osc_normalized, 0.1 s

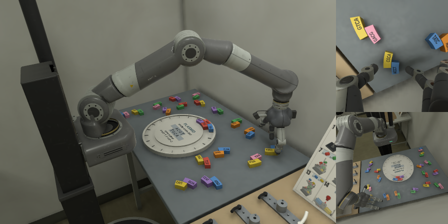R 710 -267 54, 1 3 -100, 54 84 3, 73, tips 0 -49 176, 30 122 159, 0 46 178, -30 123 159. Base. Camera -64 -889 720, 37 80 -47, 88 -46 -9

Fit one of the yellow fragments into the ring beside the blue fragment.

[0.006, -0.004, -0.005, 0.000, 0.000, 0.000, 0.04, 0.000, 0.000, 0.000, 0.000, 0.000, 0.000, 0.000, 0.000, 0.000, 0.000, 0.000, 0.000, 0.000, 0.000, 0.000]
